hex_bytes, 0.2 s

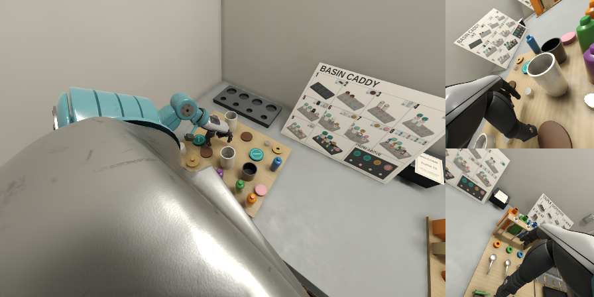R 535 336 -155, 1 100 0, 83 -1 56, 96, tips 15 -12 123, 21 106 124, 4 106 125. L -14 493 372, 0 100 0, -97 0 -23, 45, tips 15 -6 124, 15 -87 125, 6 -44 74. Base. Camera 538, 0 82 57, 100 0 0

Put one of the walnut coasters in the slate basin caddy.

8008008008008008000008008008008008008008008008008208927B78008008B88A7800800800800800800800800800800800800
